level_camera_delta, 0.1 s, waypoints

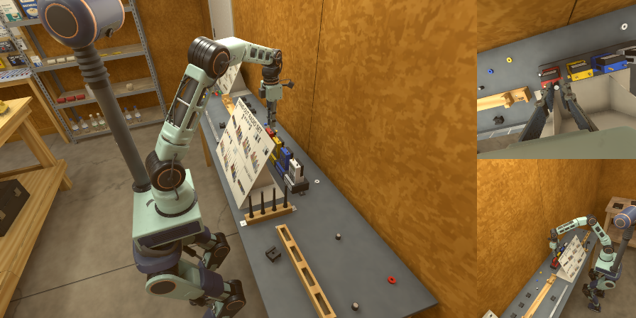R 99 566 991, 0 100 0, 28 0 -96, 15. Base. Camera 1590, -5 61 79, 100 9 0

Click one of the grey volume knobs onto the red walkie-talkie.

R499512497500500500485 B500500500
